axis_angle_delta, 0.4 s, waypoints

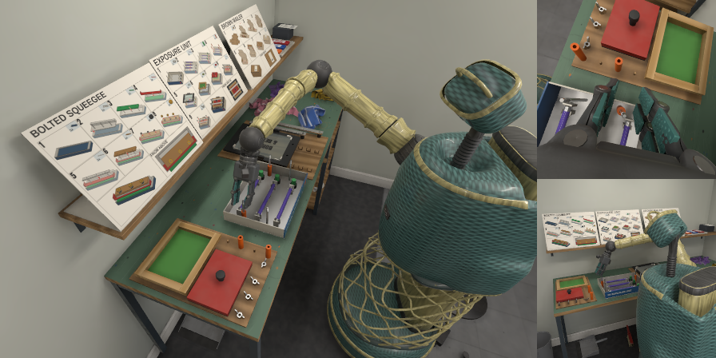R 744 23 155, 12 45 -88, 96 -27 0, 36. Camera 603 747 937, 4 -74 -68, -100 -8 2

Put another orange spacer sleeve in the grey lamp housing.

position: -0.3 11.1 -3.9; rotation: -0.98 0.22 -0.01 8.0
